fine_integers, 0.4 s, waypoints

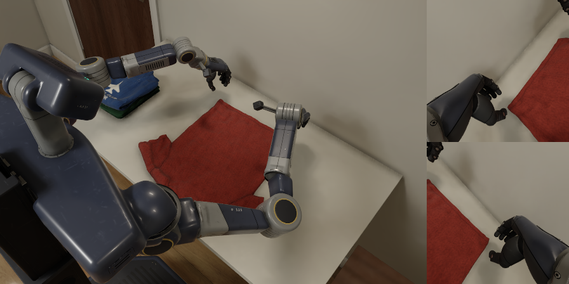R 696 -166 922, 7 2 -100, 96 29 7, 34, tips 15 22 124, 21 71 125, 4 72 125, -12 71 122, -27 74 109. L 707 158 916, 7 -2 -100, -95 30 -7, 34, tips 15 -22 124, 21 -71 125, 4 -71 125, -12 -71 122, -28 -73 110. Base. Camera -117 -566 1897, 47 43 -77, 68 -74 0
69640,-16570,92213,18472,24826,884,3439,1484,2196,12405,2082,7118,12543,402,7152,12534,-1222,7122,12174,-2734,7361,10922,70670,15808,91621,-18278,24983,-876,3352,1543,-2236,12407,2086,-7103,12550,373,-7074,12505,-1235,-7127,12172,-2761,-7288,10962,0,0,0

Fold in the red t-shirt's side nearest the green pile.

69084,-16266,92187,18285,24994,865,3725,1484,1996,12405,2082,7418,12543,402,7452,12534,-1222,7422,12174,-2734,7661,10922,70740,15796,91627,-18104,25148,-853,3335,1534,-2208,12445,2085,-7138,12562,376,-7114,12489,-1274,-7047,12210,-2757,-7306,10963,-7,2,0
